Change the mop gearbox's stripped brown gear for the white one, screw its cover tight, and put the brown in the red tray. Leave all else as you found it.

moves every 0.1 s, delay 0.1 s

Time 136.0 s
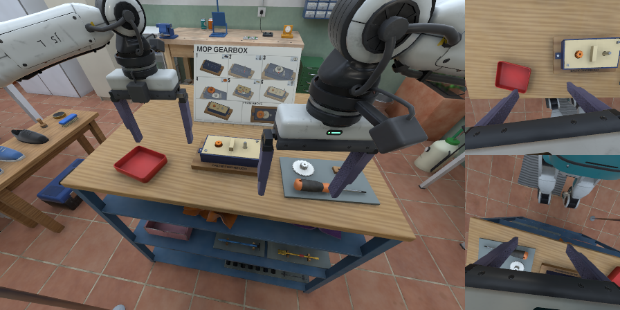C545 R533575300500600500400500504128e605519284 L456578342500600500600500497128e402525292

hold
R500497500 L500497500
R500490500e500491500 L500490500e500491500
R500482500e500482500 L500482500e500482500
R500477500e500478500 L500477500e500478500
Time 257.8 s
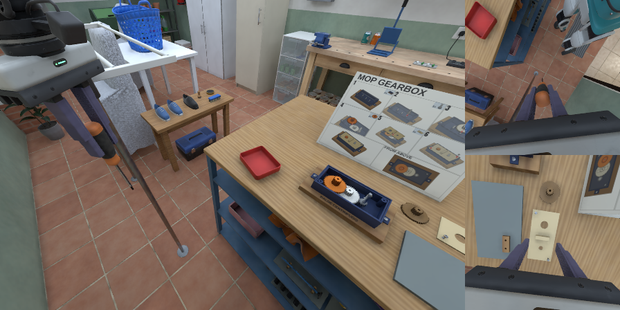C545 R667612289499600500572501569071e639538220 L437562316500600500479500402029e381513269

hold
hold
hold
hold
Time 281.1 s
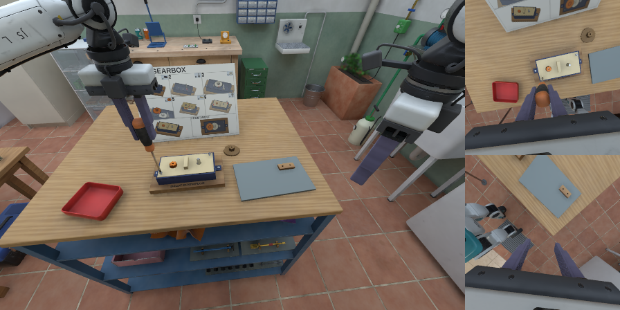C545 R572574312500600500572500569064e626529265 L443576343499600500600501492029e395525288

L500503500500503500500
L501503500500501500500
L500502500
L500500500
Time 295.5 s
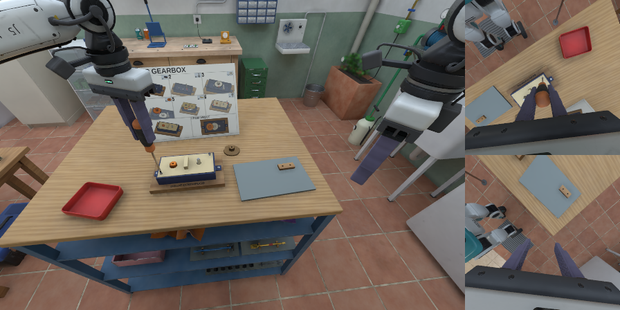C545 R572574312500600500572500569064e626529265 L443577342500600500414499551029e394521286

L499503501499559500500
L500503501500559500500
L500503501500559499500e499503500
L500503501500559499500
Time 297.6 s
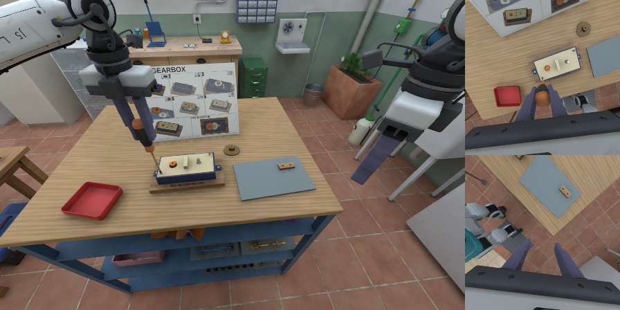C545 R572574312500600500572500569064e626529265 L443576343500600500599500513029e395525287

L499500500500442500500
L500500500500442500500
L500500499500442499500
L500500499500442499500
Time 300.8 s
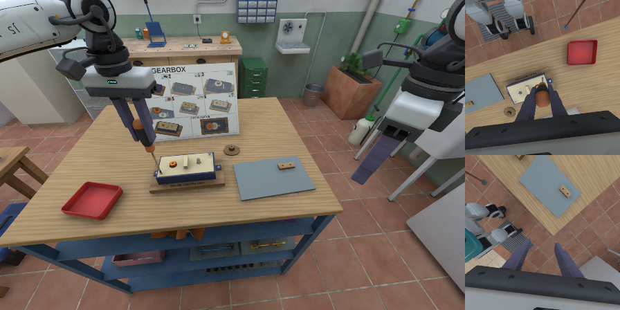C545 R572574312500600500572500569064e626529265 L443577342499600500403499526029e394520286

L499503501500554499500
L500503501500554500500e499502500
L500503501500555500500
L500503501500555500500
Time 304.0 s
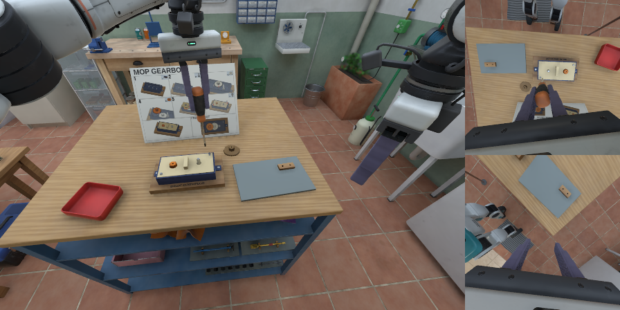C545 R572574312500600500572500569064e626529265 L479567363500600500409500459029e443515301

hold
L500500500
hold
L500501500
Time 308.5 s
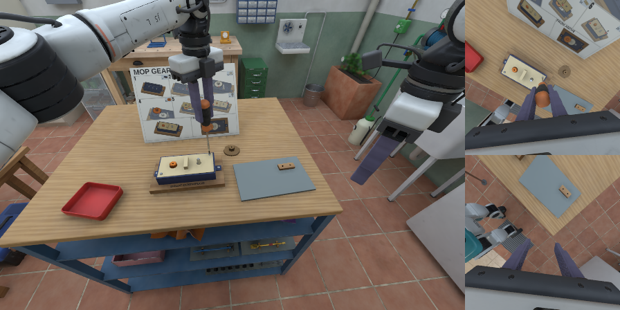C545 R572574312500600500572500569064e626529265 L480575365500600500551500586029e441521302

L500499499500442500500
L500500499500442500500
L501500499500442500500
L500500500500443500500
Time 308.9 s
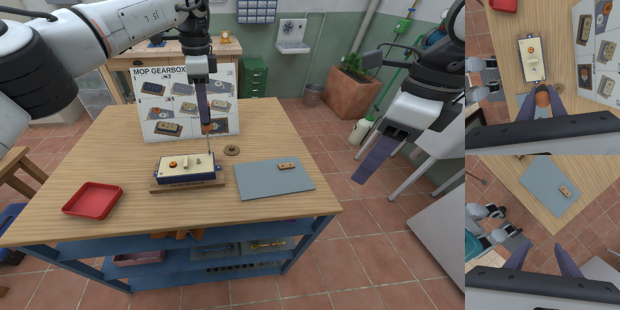C545 R572574312500600500572500569064e626529265 L480575364500600500465500594029e440519302

L501500500500443500500
L501500500500442500500
L501499499500442500500
L501500499500442500500
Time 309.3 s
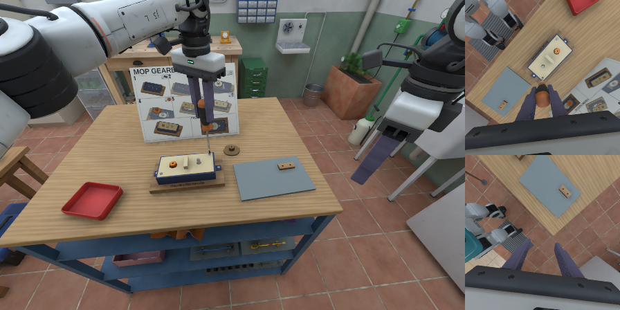C545 R572574312500600500572500569064e626529265 L480575364500600500409500542029e441519302

L501500500500442500500
L500500500500442500500
L500500500500442500500
L500500501500442500500
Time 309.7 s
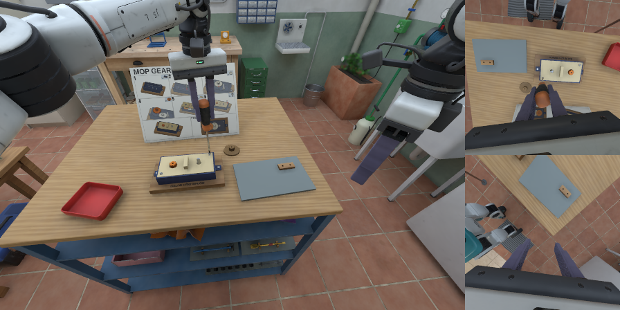C545 R572574312500600500572500569064e626529265 L481575364500600500416500446029e440518301

L501499501500442500500
L501499500500442500500
L500500500500443500500
L499500501500447500500
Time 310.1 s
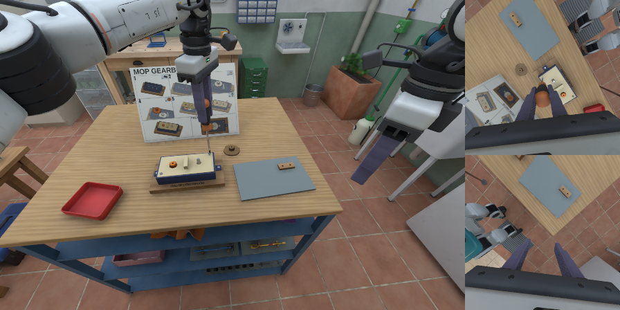C545 R572574312500600500572500569064e626529265 L481575364500600500488500401029e441518301

L500502501500467500500
L501504500500492500500
L501504500500522500500
L500504500500547500500
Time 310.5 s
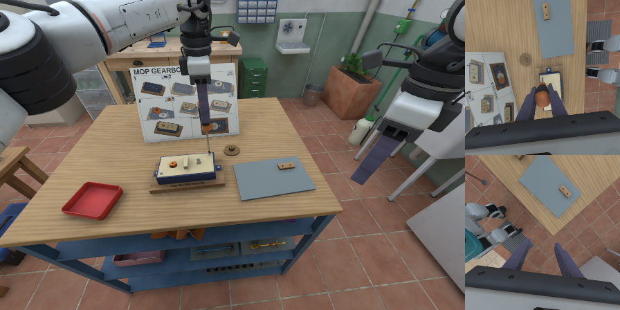C545 R572574312500600500572500569064e626529265 L481575365500600500503500400029e441518302

L500503500500557500500
L500503500500559499500
L499503500500559499500
L500503500500559500500
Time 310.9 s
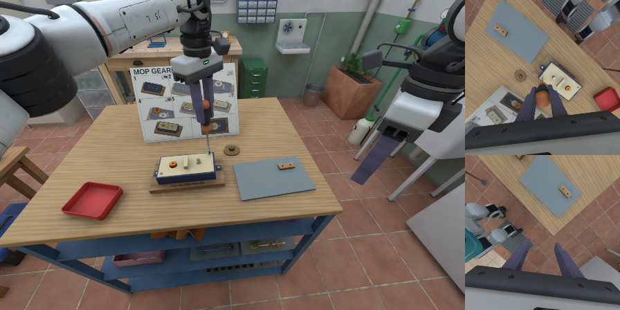C545 R572574312500600500572500569064e626529265 L481575364500600500425500434029e440519302

L500503500500559500500
L500503500500559500500e498500500
L499503500500559499500
L499503501500559499500
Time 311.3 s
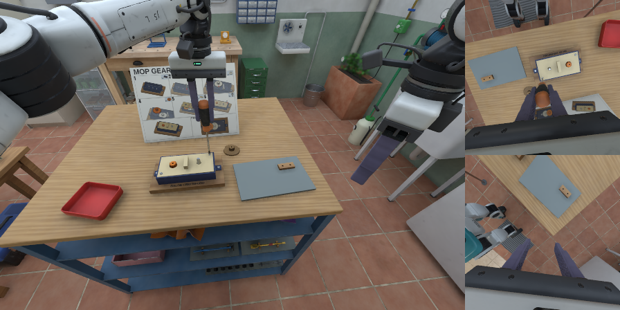C545 R572574312500600500572500569064e626529265 L480575364500600500401500517029e440519302

L500503501499559500500
L500503501500559500500
L500503501500559500500
L500503501500559499500
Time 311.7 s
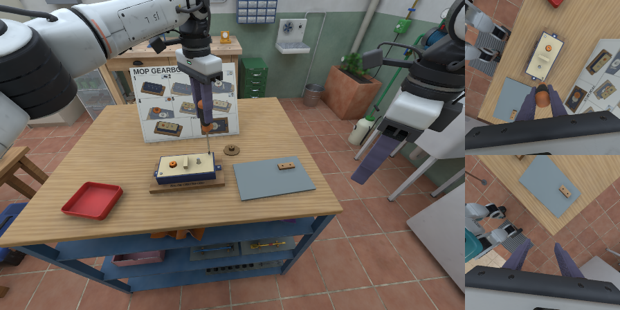C545 R572574312500600500572500569064e626529265 L480575364499600500442499581029e440519302

L500503501499558499500
L500503501499558500500
L500503501500559500500
L500503501500559500500
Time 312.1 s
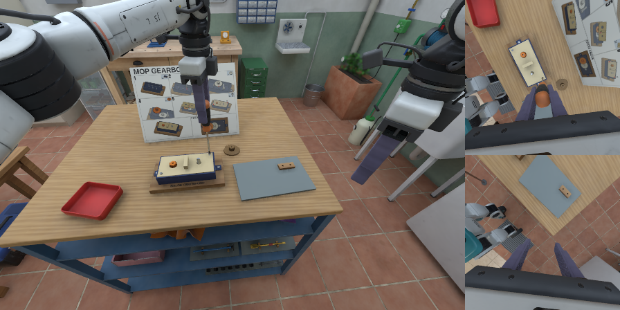C545 R572574312500600500572500569064e626529265 L480575365500600500536500593029e440521302

L500503501500559499500
L501503501500559500500
L501503501500559500500
L501503501500555500500
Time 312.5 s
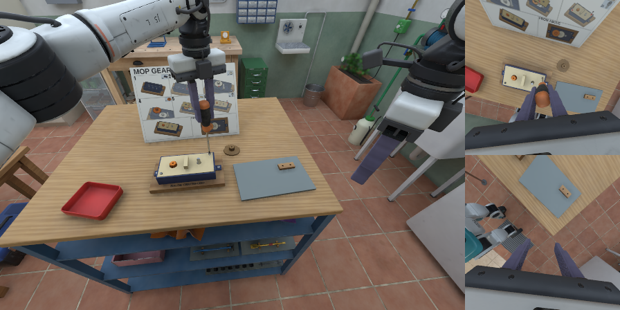C545 R572574312500600500572500569064e626529265 L480576365500600500595500531029e441521302

L501503500500535500500
hold
hold
hold
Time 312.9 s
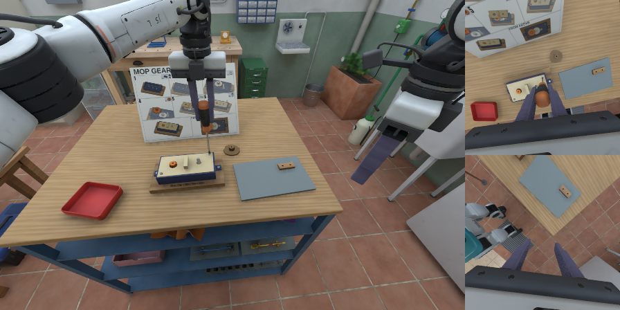C545 R572574312500600500572500569064e626529265 L481576365500600500600500501029e441521302

hold
L500500501
L500498501500497500500
L500498500500476500500
L500498500500453500500
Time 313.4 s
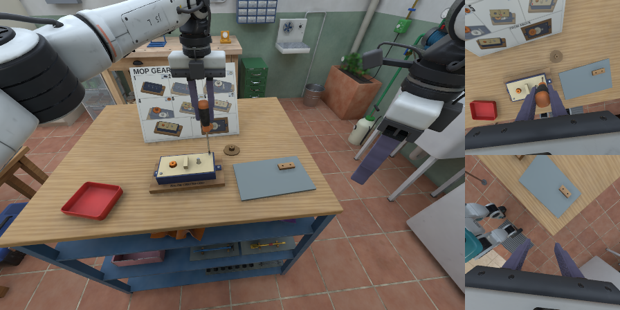C545 R572574312500600500572500569064e626529265 L481575365500600500599500517029e441521302

L499499500500444499500
L499500499500443499500
L499500499500442500500
L500500499500442500500
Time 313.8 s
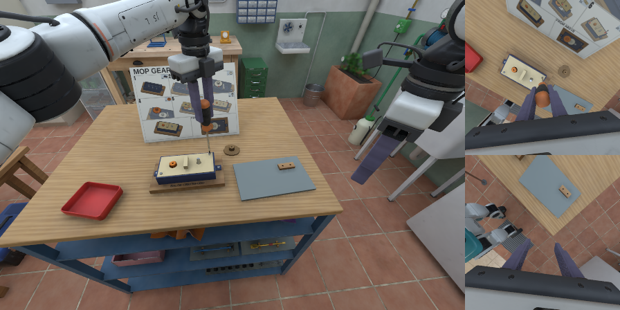C545 R572574312500600500572500569064e626529265 L480575365500600500550500586029e440521302

L500500499500442500500
L500500500500442500500e500495499
L500500500500442500500
L500499499500443500500
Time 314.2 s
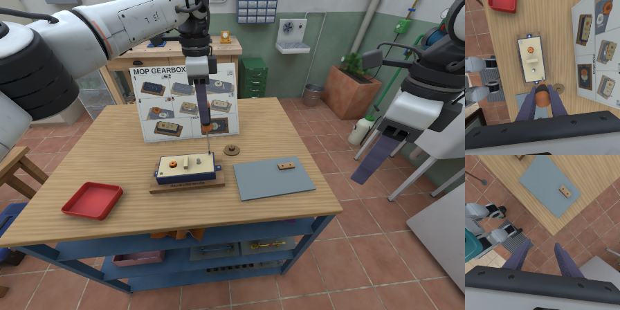C545 R572574312500600500572500569064e626529265 L480575364500600500465500594029e440520302

L500499499500443500500
L500500500500442500500
L501500500500442500500
L502500500500442500500
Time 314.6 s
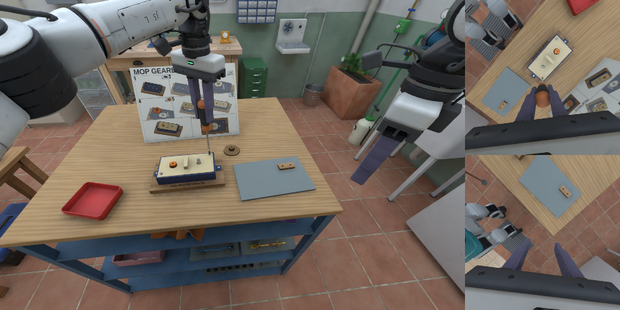C545 R572574312500600500572500569064e626529265 L480575364500600500405500532029e440519302

L501499500500442500500
L501500500500442500500
L500500500500442500500
L500500500500442500500
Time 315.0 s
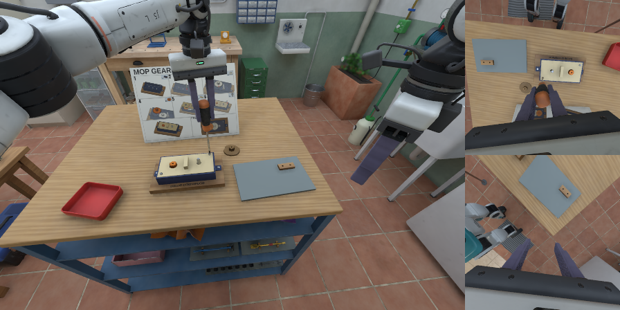C545 R572574312500600500572500569064e626529265 L481575364500600500416500446029e441519302

L501500500500442500500
L501500500500442500500
L500500501500443500500
L500500501500447500500
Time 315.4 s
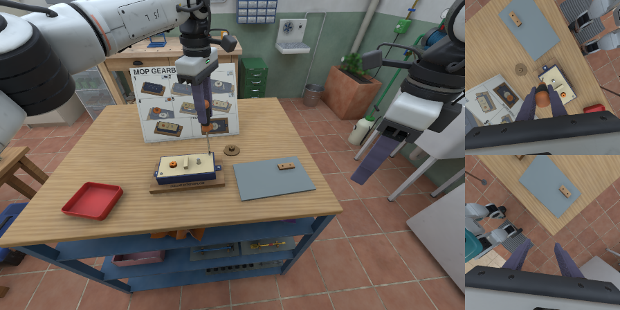C545 R572574312500600500572500569064e626529265 L481575364500600500488500401029e441518301

L500502501500467500500
L500503500500492500500
L500504500500523500500
L500504500500547500500
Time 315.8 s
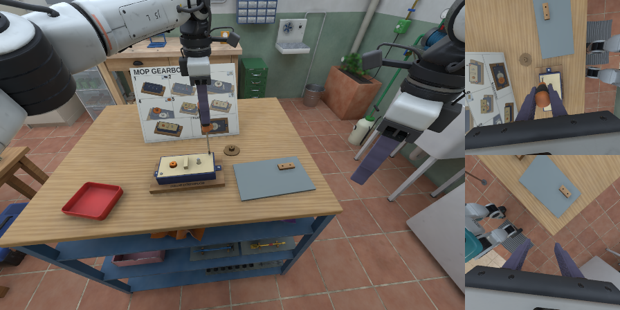C545 R572574312500600500572500569064e626529265 L481576365500600500502500400029e441518302

L500503500500556500500
L500503500500559500500
L500503500500559500500
L500503500500559500500
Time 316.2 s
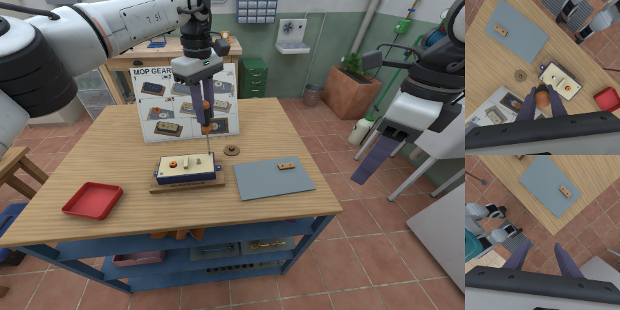C545 R572574312500600500572500569064e626529265 L481576364500600500433500426029e441519302

L499503500500559499500
L499503500500559499500
L499503500500559500500
L500503501500559500500
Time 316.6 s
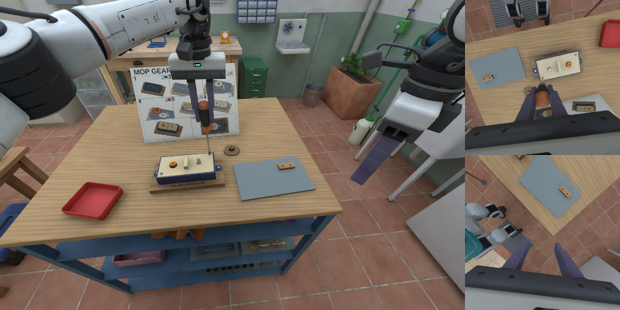C545 R572574312500600500572500569064e626529265 L481576364500600501401499517029e440520302

L499503501499559500500
L499503501500559499500
L500503501500559499500
L500503501500559500500
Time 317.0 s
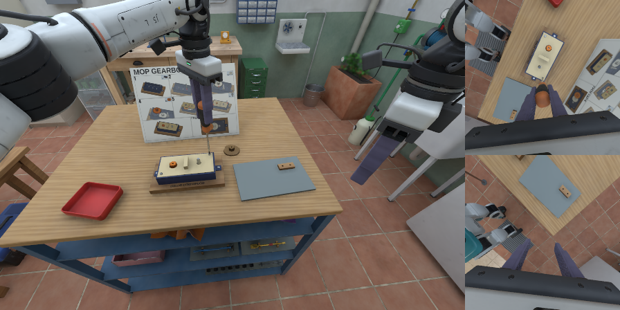C545 R572574312500600500572500569064e626529265 L480576364500600500451500587029e440521302

L500503501500559500500
L500503501499558500500
L500503501499558499500
L500503501500559499500
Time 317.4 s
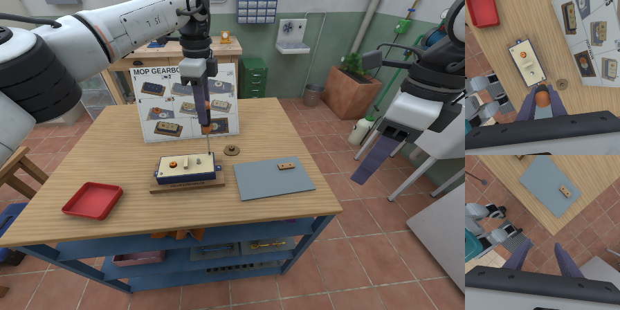C545 R572574312500600500572500569064e626529265 L480576365500600500536500593029e440521302

L501503501500559500500
L501503501500559500500
L501503501500559500500
L501503501500555500500
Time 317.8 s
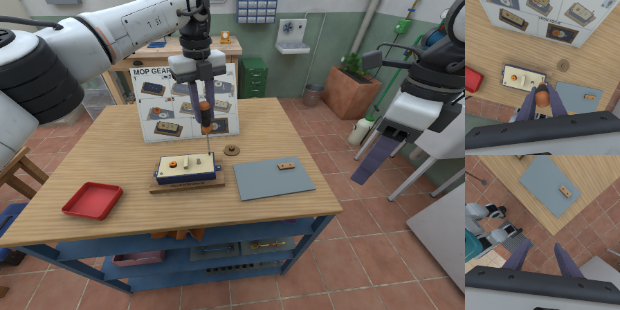C545 R572574312500600500572500569064e626529265 L480576365500600500595500531029e441522303

L501503500500535500500
hold
hold
hold
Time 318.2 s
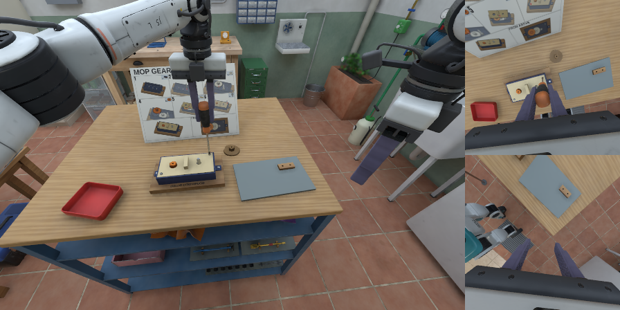C545 R572574312500600500572500569064e626529265 L481576365500600501600500501029e441522303

L500500501
L500498501499497499500
L500498500500476499500
L500498499500453500500
L500499499500444500500e500495499
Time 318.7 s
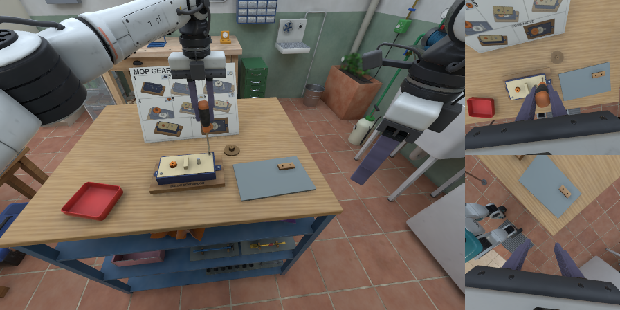C545 R572574312500600500572500569064e626529265 L481576365500600500596500527029e441522302

L499500500500443500500
L499500500500442499500
L499500499500442499500
L500500499500442500500
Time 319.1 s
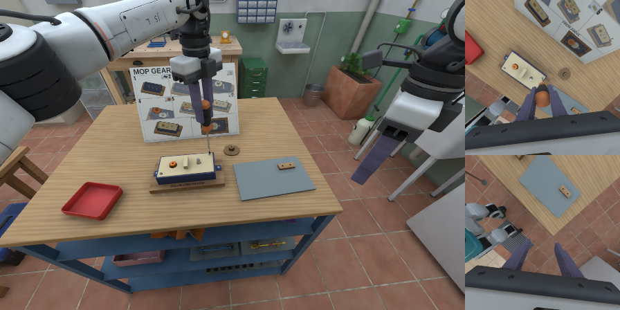C545 R572574312500600500572500569064e626529265 L480576365500600500540500591029e440520302

L500500499500442500500
L500499499500442500500
L500499500500442500500
L501500500500442500500
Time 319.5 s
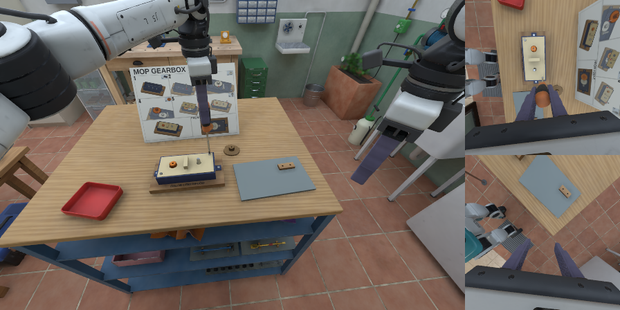C545 R572574312500600500572500569064e626529265 L480576364500600500455500589029e440520302

L501500500500443500500
L501500500500443500500
L501500500500442500500
L501500500500442500500
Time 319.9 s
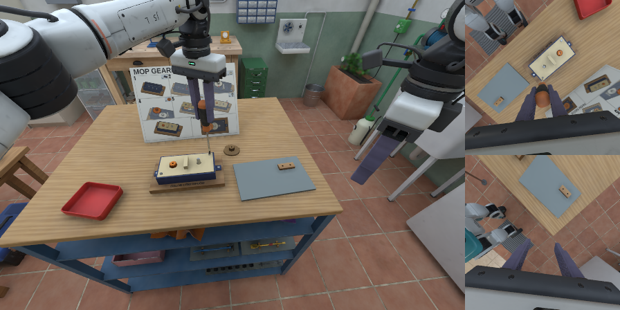C545 R572574312500600500572500569064e626529265 L481576364500600500402500521029e440519302

L501499500500442500500
L501499500500442500500
L500500500500442500500
L500500500500442500500
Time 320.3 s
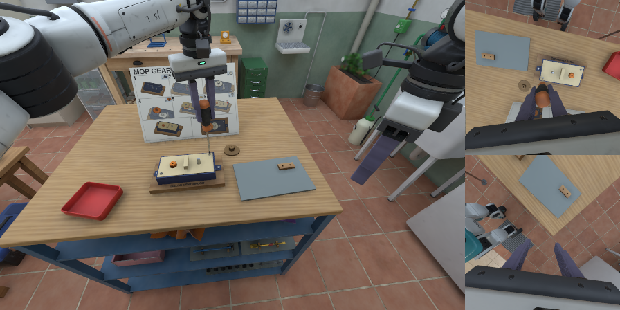C545 R572574312500600500572500569064e626529265 L481575364500600500422500437029e441519302

L500500500500442500500
L500500501500442500500
L500500501500447500500
L500502500500467500500e502495500
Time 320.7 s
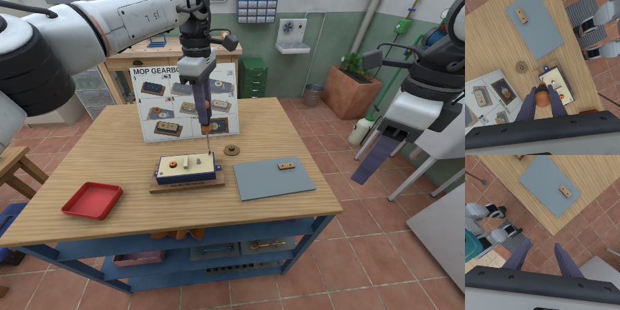C545 R572574312500600500572500569064e626529265 L481576364500600500489500401029e441518301

L500504500500493500500
L501503500500523500500
L501504500500546500500
L500503500500557500500
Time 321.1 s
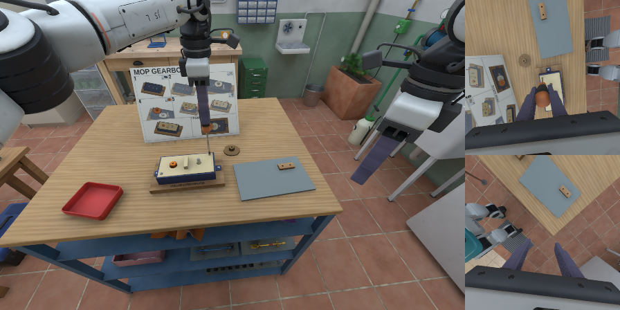C545 R572574312500600500572500569064e626529265 L481576364500600500492500400029e441518301

L500503500500559500500
L499503500500559500500
L499503500500558499500
L499503500500558499500
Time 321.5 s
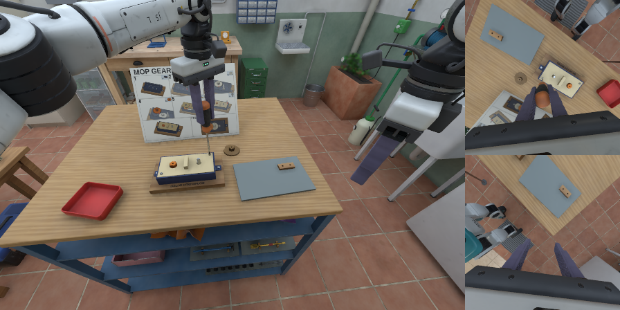C545 R572574312500600500572500569064e626529265 L481576364500600500418500443029e440519302

L500503500500559500500
L500503501500559500500
L500503501500559500500
L499503501500559499500
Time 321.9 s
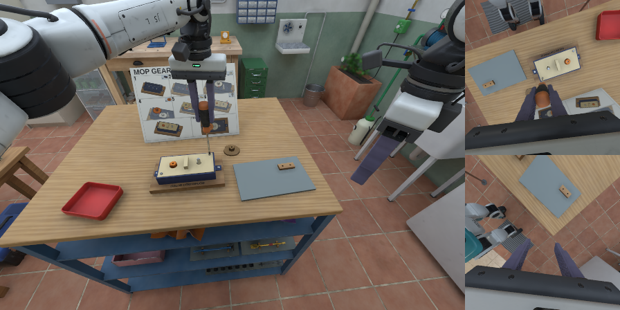C545 R572574312500600500572500569064e626529265 L481576364499600500404499527029e440520302

L499503501500559499500
L500503501500559499500
L500503501500558500500
L500503501499558500500
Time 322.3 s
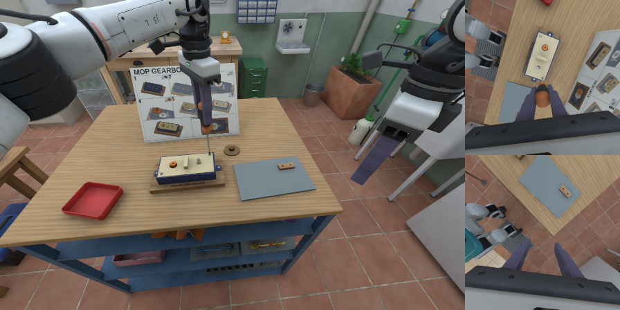C545 R572574312500600500572500569064e626529265 L480576364500600501461499592029e439520302

L500503501499559500500
L500503501500559499500
L500503501500559499500
L501503501499559500500
